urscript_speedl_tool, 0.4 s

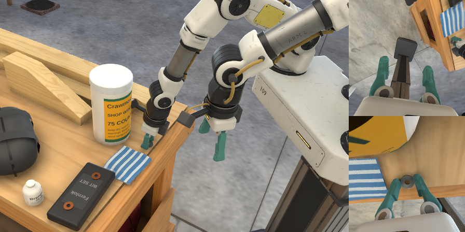R 0 756 773, -14 99 5, 33 0 94, 27. L 138 518 541, 0 100 0, -30 0 95, 72. Camera 1757, 7 64 76, 99 -11 0

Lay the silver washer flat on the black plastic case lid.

speedl(in_tool([0.006, 0.000, -0.035, 0.00, 0.00, 0.00]), a=5) # right
rq_move(172) # right
speedl(in_tool([0.001, 0.001, 0.000, 0.00, 0.00, 0.00]), a=5) # left
rq_move(0) # left
